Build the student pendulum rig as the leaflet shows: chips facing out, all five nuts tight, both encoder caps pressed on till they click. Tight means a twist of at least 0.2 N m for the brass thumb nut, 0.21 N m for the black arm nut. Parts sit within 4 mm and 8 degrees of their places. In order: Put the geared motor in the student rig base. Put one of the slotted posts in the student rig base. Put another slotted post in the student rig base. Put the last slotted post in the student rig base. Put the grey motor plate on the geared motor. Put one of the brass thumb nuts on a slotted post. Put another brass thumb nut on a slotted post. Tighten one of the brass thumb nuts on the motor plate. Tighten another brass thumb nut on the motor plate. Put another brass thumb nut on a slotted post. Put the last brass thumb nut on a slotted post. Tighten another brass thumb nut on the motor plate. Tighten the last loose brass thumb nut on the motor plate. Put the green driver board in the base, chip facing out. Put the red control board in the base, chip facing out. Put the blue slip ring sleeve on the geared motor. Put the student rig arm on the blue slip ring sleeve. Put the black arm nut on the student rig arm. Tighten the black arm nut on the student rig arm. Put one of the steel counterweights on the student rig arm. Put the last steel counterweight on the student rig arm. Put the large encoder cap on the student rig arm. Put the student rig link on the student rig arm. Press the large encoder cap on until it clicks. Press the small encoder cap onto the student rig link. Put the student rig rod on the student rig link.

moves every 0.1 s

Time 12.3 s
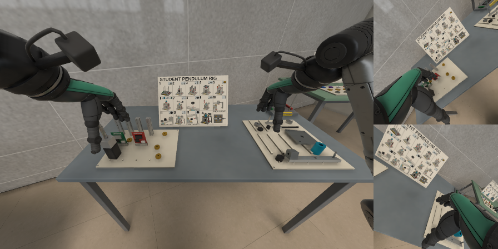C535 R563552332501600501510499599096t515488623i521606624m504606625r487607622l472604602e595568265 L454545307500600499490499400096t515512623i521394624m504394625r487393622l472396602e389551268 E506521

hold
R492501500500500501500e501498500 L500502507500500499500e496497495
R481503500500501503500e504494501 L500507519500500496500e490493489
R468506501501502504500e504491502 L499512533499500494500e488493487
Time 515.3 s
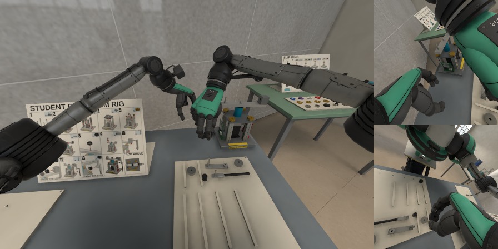C535 R517562328499600501440501420019t516530624i524563625m506564626r490543556l478541551e573521281 L500565358512598486431498428047t515484624i523422625m507422625r490460566l479461560e419542291 E506521

R510497511500519500500 L500499500
R510499511500519500500
R510500511500519500500
R510500512500519501500
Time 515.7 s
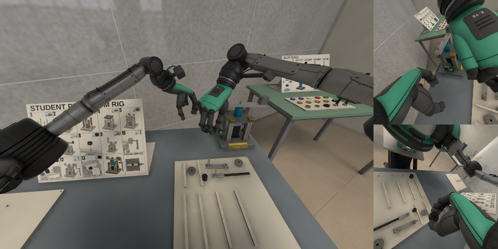C535 R521562333499600501420500440019t516530624i524563625m506564626r490543556l478541551e579522279 L500564358513598486431499428047t515484624i523422625m507422625r490460566l479461560e419542291 E506521

R510500512500519501500
R510500511500519500500t500516495e514498494
R510499511500519500500e514495492
R511499511500520500500
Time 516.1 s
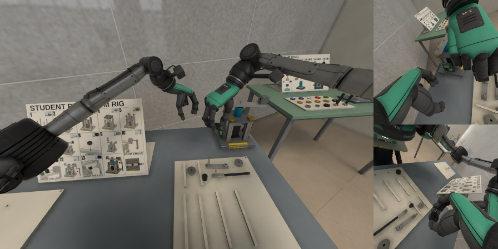C535 R525562338499600501407499464019t515530624i524563625m506564626r490543556l478541551e585521276 L500564358513598486431499428047t515484624i523422625m507422625r490460566l479461560e419542291 E506521

R510498511500520500500
R510498511500519500500
R510497512500519500500
R510497512500519500500
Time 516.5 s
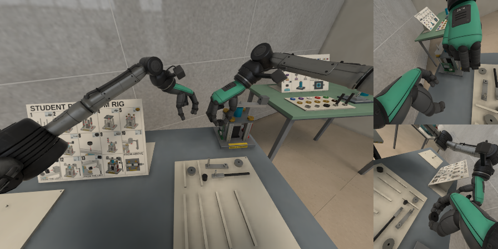C535 R530561343499600501400499492019t515530624i524563625m506564626r490543556l478541551e590520274 L500564358513598486431499428047t515484624i523422625m507422625r490460566l479461560e419542291 E506521

R510496511500519500500
R511496511500519500500e509493493
R511495511500519500500e508490492
R510494511500519500500
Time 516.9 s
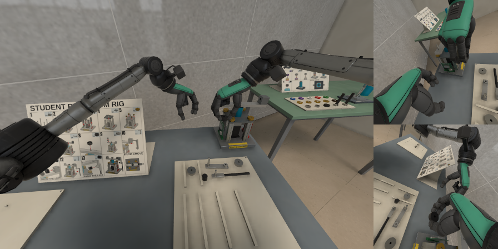C535 R534559348499600500402499520019t515530624i524563625m506564626r490543556l478541551e593518271 L500564358513598486431499428047t515484624i523422625m507422625r490460566l479461560e419542291 E506521

R510494512501519500500
R510494512501519500500
R510494511500520500500
R510494511500520500500
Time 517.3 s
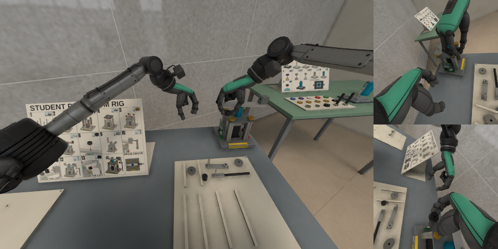C535 R539557353499600501412499547019t515530624i524563625m506564626r490543556l478541551e596515268 L500564358513598486431499428047t515484624i523422625m507422625r490460566l479461560e419542291 E506521

R510494511500519500500
R511494512500519500500e500489495
R511494512500519500500e499488495
R510494511500519500500e498488496
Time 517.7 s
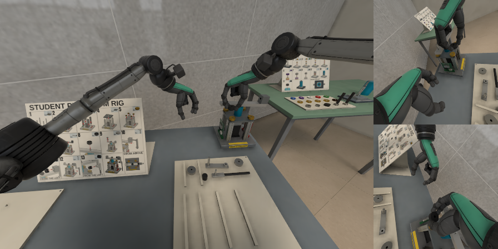C535 R543554358498600501429498570019t515530624i524563625m506564626r490543556l478541551e596511266 L500564357513598486431499428047t515484624i523422625m507422625r490460566l479461560e419542291 E506521

R510494511500519500500
R510494511500519499500
R510494512500520499500
R510494512500520500500
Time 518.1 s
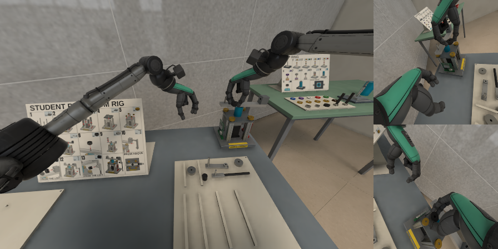C535 R547552363499600501451499587019t515530624i524563625m506564626r490543556l478541551e594507265 L500564358513598486431499428047t515484624i523422625m507422625r490460566l479461560e419542291 E506521

R511494512500519500500
R510494511500519500500e489487500
R510494511500519499500e488489501
R509494510500518499500e490495504
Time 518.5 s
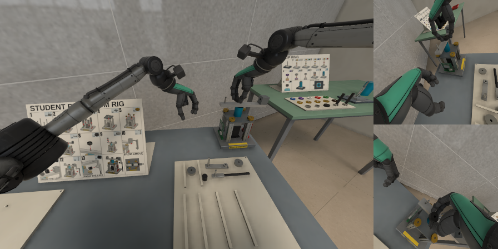C535 R552550368498600501477499597019t515530624i524563625m506564626r490543556l478541551e590502266 L500564358513598486431499428047t515484624i523422625m507422625r490460566l479461560e419542291 E506521

R506497507500512500500e496501503
Ri498493497m500489495
hold
hold
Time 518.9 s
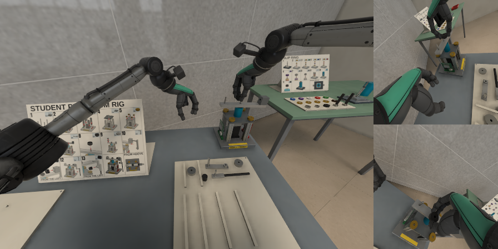C535 R553549370498600501488499599019t515529624i523563625m507564625r490543556l478541551e589503267 L500565358513598486431499428047t515484624i523422625m507422625r490460566l479461560e419542291 E506521

hold
hold
L499499500
L499499501
hold
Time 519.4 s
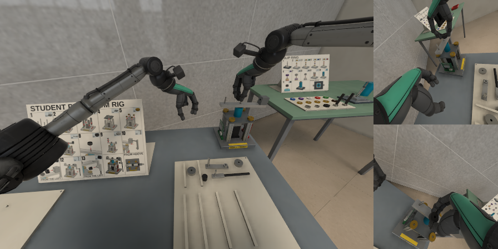C535 R553549370498600501488499599019t515529624i523563624m507564625r490543556l478541551e589503267 L500565358513598486431499428047t515484624i523422625m507422625r490460566l479461560e419542291 E506521

hold
hold
R505497504500508500500
R509495509500516500500
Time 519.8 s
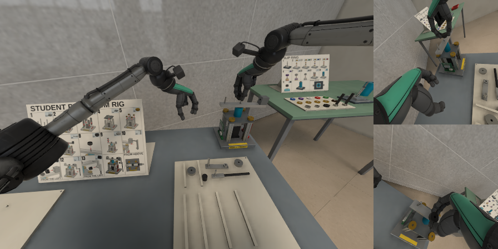C535 R555549371498600501495499600019t515529624i523563624m507564625r490543556l478541551e588503267 L500564358513598486431499428047t515484624i523422625m507422625r490460566l479461560e419542291 E506521

R510494511500519499500e488501508
R508497511500518499500
R506507508500513500500
R504516505500508500500
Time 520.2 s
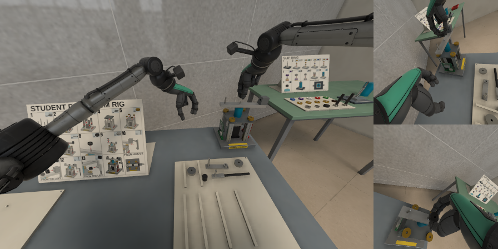C535 R558550375498600501518499598019t515529624i523563624m507564625r490543556l478541551e584503270 L500565358513598486431499428047t515484624i523422625m507422625r490460566l479461560e419542291 E506521

R502513502
hold
hold
hold
R500500500500500499500
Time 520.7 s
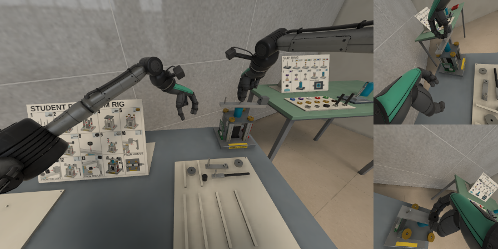C535 R558552375498600501519499598019t515529624i523563624m507564625r490543556l478541551e584504271 L500565358513598486431499428047t515484624i523422625m507422625r490460566l479461560e419542291 E506521

R500500500499500498500
R499500500498500497500
R499500500498500497500
R499500500499500497500
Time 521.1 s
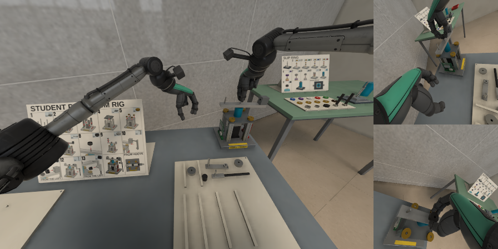C535 R558552376502600499519501598019t515529624i523563624m507564625r490543556l478541551e582504272 L500565358513598486431499428047t515484624i523422625m507422625r490460566l479461560e419542291 E506521

R499500500499499497500
R499500501499499497500
R499501501499500498500i500494499m499490496
R500504500
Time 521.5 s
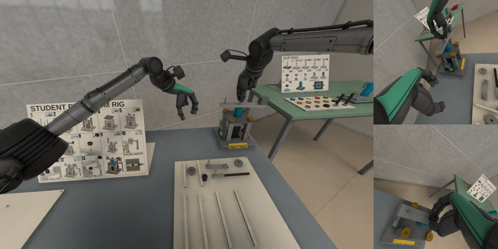C535 R558553376506600497519501598019t515529624i523563625m506564625r490543556l478541551e580505273 L500565358513598486431499428047t515484624i523422625m507422625r490460566l479461560e419542291 E506521

R500506499
R500505499
hold
hold
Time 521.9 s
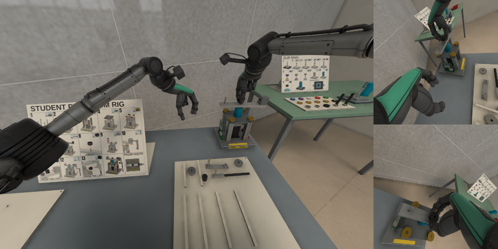C535 R558555376506600497519502598019t515529624i524563625m506564625r490543556l478541551e580505273 L500565358513598486431499428047t515484624i523422625m507422625r490460566l479461560e419542291 E506521

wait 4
R500498499
hold
hold
R500499499
R500500499t500513497i499495499m500492497
R501500499501500503500t500504499i500498499m500497499
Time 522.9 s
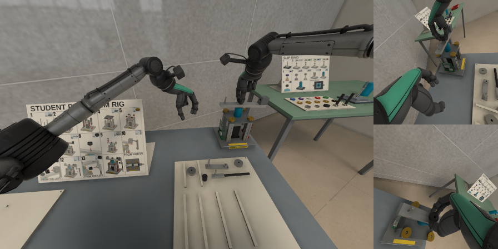C535 R558555376506600498519501598019t515529624i524563625m506564625r490543556l478541551e580505272 L500565358513598486431499428047t515484624i523422625m507422625r490460566l479461560e419542291 E506521

R501500498503500506500t500499500i500501500m500501500
R500500498t500499500
R497499500t500498500i500502500m500502500
R493500501500500500500t500498500i500502500m500502500
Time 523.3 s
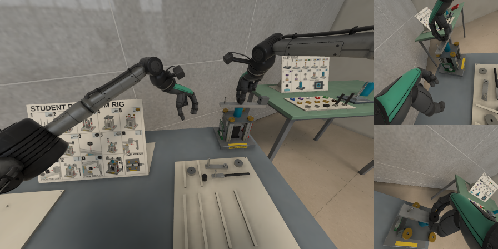C535 R558555376500600500519500598023t515527625i524565625m506566626r490543556l478541551e583505271 L500565358513598486431499428047t515484624i523422625m507422625r490460566l479461560e419542291 E506521

R489500500t500495500i500506500m500506500r500499501l500499501
R487500495i500506500m500506499r501497503l500499504
R490499489t500496500m500505499r500498506l500499503
R513499485i500502500m500501500l501499506
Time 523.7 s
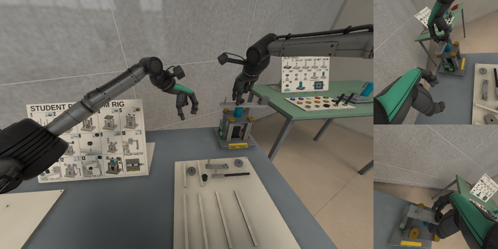C535 R553555374501600501519499598035t515522625i524571625m506574625r490540559l478540554e583504271 L500565358513598486431499428047t515484624i523422625m507422625r490460566l479461560e419542291 E506521

R535499488t500499500r500500503l501499504e530505485
R535500505m499493499r500500502l501499504
R517500522m499492499r500500502l500500502
R486499525i498496500m500498500r500500502
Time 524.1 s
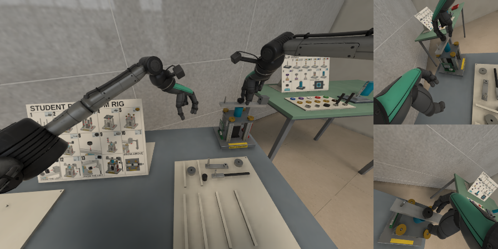C535 R563554376500600500519499598036t515521625i524572625m506572625r490540563l479539559e586508271 L500564358513598486431499428047t515484624i523422625m507422625r490460566l479461560e419542291 E506521

R465500516i499499500r500500502
R467500495r500500502
R483501477t506506500m500501500e513484486
R516500473
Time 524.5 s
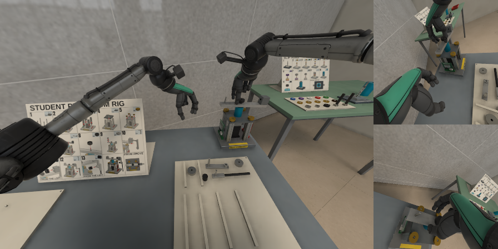C535 R553555375501600500519499598036t515521625i523571625m506572625r490540566l478539559e583506272 L500564358513598486431499428047t515484624i523422625m507422625r490460566l479461560e420542291 E506521

R538499482t500501500
R535500504m499494499
R516501522m499493498
R485500526m500498500
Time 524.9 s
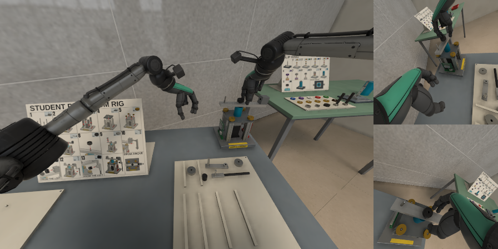C535 R563555376500600501519499598035t515522625i523572625m506572625r490540566l478539559e586508271 L500564358513598486431499428047t515484624i523422625m507422625r490460566l479461560e419542291 E506521

R466500516e469504516
R467500495m500501500e489491500
R482500477t507506500
R515500473
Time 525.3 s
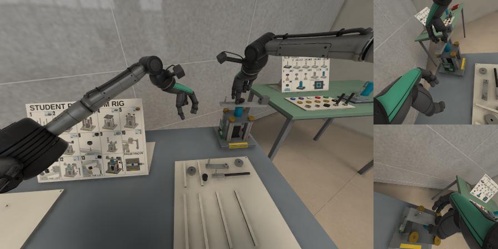C535 R553555375501600500519499598036t515521625i523572625m506572625r490540566l478539559e583506272 L500564358513598486431499428047t515484624i523422625m507422625r490460566l479461560e420542291 E506521

R539499482t501501500
R536500505m499494499
R516501522t499500500m499492499e484511515
R485499525m500498500e467507521
